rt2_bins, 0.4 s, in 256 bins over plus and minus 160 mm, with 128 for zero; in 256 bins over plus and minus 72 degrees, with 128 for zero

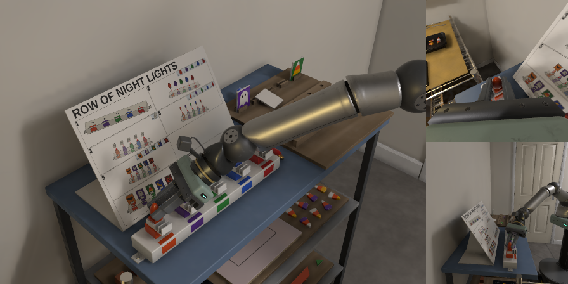R 835 347 961, 65 51 -56, 62 -78 0, 21. Base. Camera 493 1015 1703, 24 -76 -61, -95 -30 0

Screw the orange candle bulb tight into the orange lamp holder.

0 127 127 126 128 128 93 214 128 128 128
